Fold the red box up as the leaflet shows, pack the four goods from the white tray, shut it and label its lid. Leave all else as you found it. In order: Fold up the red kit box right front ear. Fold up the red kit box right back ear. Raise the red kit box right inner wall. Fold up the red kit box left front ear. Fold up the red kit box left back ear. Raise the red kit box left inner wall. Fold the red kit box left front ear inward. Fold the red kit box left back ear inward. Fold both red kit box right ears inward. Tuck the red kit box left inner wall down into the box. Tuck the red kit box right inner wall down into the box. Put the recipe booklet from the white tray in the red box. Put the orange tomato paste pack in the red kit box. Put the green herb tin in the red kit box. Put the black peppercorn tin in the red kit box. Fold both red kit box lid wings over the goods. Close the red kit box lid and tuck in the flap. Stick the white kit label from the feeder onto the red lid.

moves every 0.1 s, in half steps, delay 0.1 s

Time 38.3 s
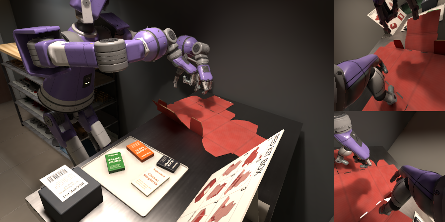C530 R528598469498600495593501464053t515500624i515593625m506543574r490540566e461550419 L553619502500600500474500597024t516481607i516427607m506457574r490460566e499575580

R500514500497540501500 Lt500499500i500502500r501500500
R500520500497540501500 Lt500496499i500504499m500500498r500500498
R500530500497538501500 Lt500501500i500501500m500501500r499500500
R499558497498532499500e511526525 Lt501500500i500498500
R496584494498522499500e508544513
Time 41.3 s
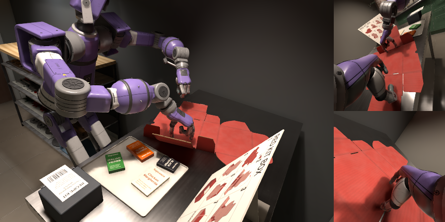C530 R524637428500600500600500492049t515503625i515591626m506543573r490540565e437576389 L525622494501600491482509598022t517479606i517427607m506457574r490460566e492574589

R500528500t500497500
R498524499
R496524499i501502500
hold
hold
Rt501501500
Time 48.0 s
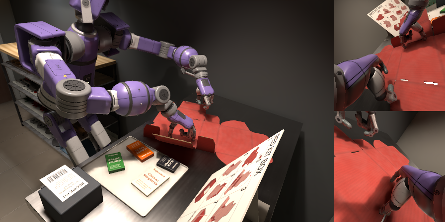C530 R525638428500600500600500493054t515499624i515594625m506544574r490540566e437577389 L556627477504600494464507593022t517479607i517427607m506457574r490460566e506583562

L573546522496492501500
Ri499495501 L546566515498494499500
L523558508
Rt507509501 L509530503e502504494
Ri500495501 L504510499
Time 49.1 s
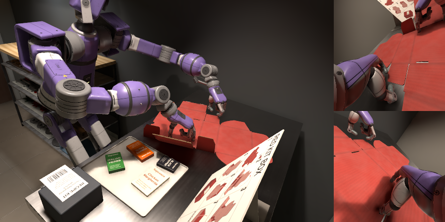C530 R524638428500600500600500493054t515499624i515594625m506544574r490540566e437577389 L570639481504600492459509591022t517479607i517427607m506457574r490460566e506587557

hold
hold
Ri500494501 L499518497
L495532496499498502500
L492530491
Rt508511501 L496514488
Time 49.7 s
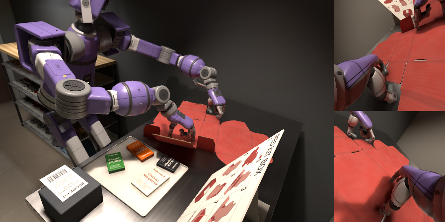C530 R524638428500600500600500493054t515500624i515594626m506544574r490540566e437577389 L569642481504600492458509590022t516479606i517427607m506457574r490460566e506589557

L495510484
L497508484
L497506489485500506500
L499504496472500510500
L501502498462500513500t503500501
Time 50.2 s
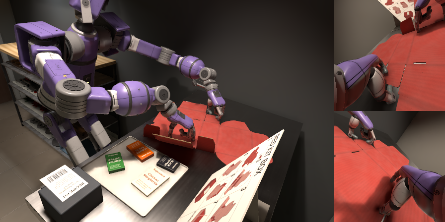C530 R524638428500600500600500493054t515500624i515594626m506544574r490540566e437577389 L568642479501599483458516589022t514479606i517427607m506457574r490460566e505591557

Ri500493500 L503500499460500512500t504500501
L501498498460500512500
L500496500461500510500t504500501
L499488497467498504500t504499500
L496478492473496498500t504499500
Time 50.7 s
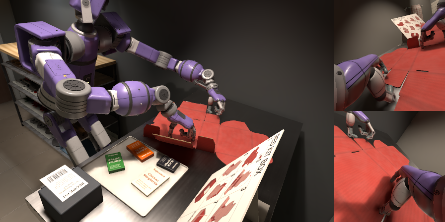C530 R524638428500600500600500493054t515500624i515593625m506544574r490540566e437577389 L568639479493588454456539581023t515480607i517427607m506457574r490460566e501598559

Rt508512501 L495466484485496495500
L492458474497498497500t505498500
Ri500494501 L488456460514500496500e519462506
Rt507512501 L484460446525502494500t505498500e526448498
L479468436533500490500
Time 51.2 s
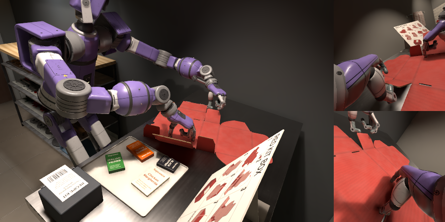C530 R524638428500600500600500493053t515500624i514593625m506544574r490540566e437577389 L567628473498590456457539581021t517478605i517427607m506457574r490460566e503592561

L476484431535500488500
Ri501493501 L476502425535500488500
L477520423535500488500t501502502
L478538432530500491500t500504503
Ri501493502 L485538438526500492500t499503502
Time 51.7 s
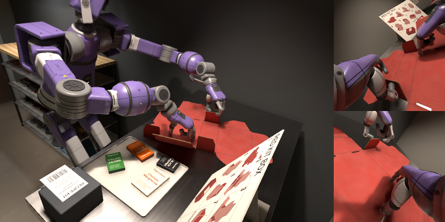C530 R524638428500600500600500493053t516500624i515593625m506544574r490540566e437577389 L561629457507599484459517590021t520478607i517427607m506457574r490460566e509585548

L488546452521500492500t498502501
L490548461520500492500
L494550473516498495500t498501500
Ri500494500 L497542482512498496500
Rt505511501 L499532489t499500500
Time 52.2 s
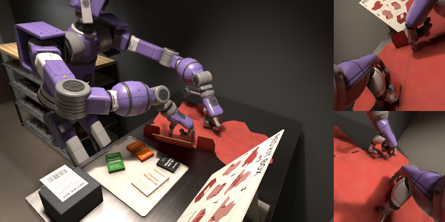C530 R524638428501600500600499493053t516501625i515593626m506544574r490540566e437577389 L559640449512599500459505591023t517480607i517427607m506457574r490460566e510587536

L501510496t499499500
L501472498e507480504
L502430501
Ri501495500 L500406519497502501500
Rt505511501 L496418545499504504500
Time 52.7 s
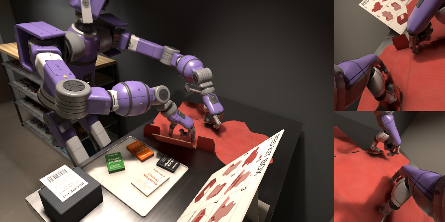C530 R524638428500600500600500493052t516501625i515592626m506544574r490540566e437577389 L558628450512599500460505591022t516479607i517427607m506457574r490460566e511582539

L493458573499508504500t501500500
Rt504510501 L490490596496510505500
L486512607496510505500
L487516611496510505500
Rt504510500i501496501 L487516609496510507500e466492596
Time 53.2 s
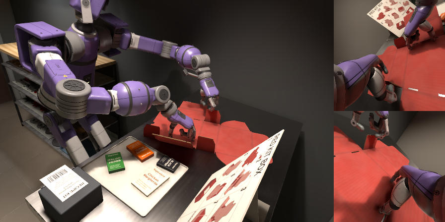C530 R524638428500600500600500493052t516501625i515592625m506544574r490540566e437577389 L555624472510599497466506594022t517479607i517427607m506457574r490460566e507580561

L487516611497510508500e463486593
L487514609496510507500
L487518609497510508500
Rt503510501 L490518608496510505500
Rt503509501 L488526599496510505500
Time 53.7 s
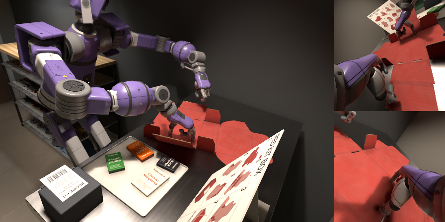C530 R524638428501600500600499493052t516501624i515593625m506544574r490540566e437577389 L551628500505600493474508596022t517479607i517427607m506457574r490460566e497577583

L491548579498508506500
L497566547
Rt503509501i501496501 L499558523499502502500
L501530509
Ri501497501
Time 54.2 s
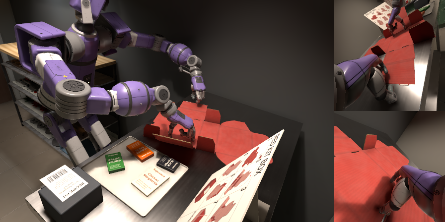C530 R524638428501600500600499492052t516501624i515592626m506544574r490540566e437577389 L549639512502600491478509597022t517479607i517427607m506457574r490460566e491578588

Rt502509501 L503504499
hold
hold
Ri500498500 L504518495
L505532491502502501500
Ri501498500 L502530488
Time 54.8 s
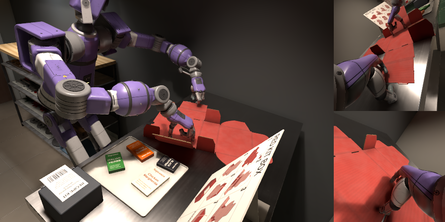C530 R524638428500600500600500492052t515501624i515593626m506544574r490540566e437577389 L549642511502600492478509597022t517479607i517427607m506457574r490460566e492580587

L501512485
L497510484
Ri501498500 L497508484497500503500
Rt502508501 L499506491483500507500t501500501
L499502496469500511500
